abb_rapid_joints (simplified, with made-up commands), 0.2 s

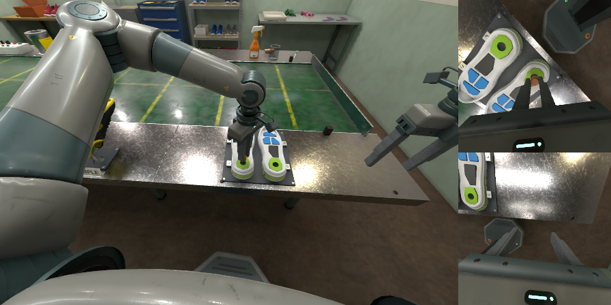R joints -44 110 58 126 -72 91 -129, 441 -393 206, 0 0 -100, 0 -100 0, 88. L joints 108 16 -108 113 -79 72 149, 499 5 99, 0 0 -100, -84 55 0, 21. Torso joints 710. Base. Head 8 49. Camera 132 9 545, 64 9 -76, 14 -99 0
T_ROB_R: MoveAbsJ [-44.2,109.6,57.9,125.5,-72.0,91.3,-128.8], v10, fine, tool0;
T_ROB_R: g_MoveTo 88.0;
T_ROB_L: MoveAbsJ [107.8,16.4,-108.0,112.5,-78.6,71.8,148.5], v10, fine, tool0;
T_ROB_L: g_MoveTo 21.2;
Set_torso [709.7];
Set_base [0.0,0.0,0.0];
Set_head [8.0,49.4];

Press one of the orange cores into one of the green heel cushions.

T_ROB_L: MoveAbsJ [106.6,16.2,-108.9,112.5,-80.1,71.1,148.9], v60, fine, tool0;
T_ROB_L: g_MoveTo 10.5;
Set_head [7.9,49.4];
